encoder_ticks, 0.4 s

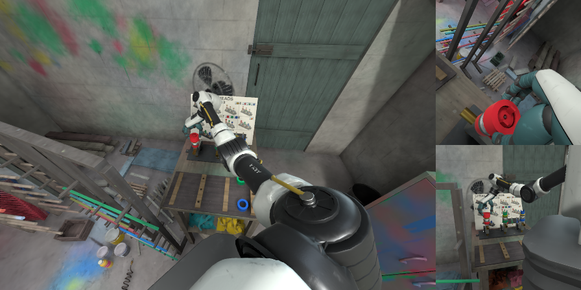R joints 52 22 52 47 -90 -63, 610 -347 986, 0 0 -100, 60 80 0, 44, tips 15 17 124, 24 76 125, 6 77 125, -10 43 56, -22 42 51. Torso joints 433. Base. Head -40 45. Camera 57 -57 1538, 54 -45 -71, -64 -77 0
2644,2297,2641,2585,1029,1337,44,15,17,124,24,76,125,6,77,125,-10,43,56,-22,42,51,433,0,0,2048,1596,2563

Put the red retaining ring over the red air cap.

2642,2295,2622,2584,1045,1322,30,16,37,120,23,66,124,6,68,123,-10,43,56,-22,42,51,433,0,0,2048,1597,2563
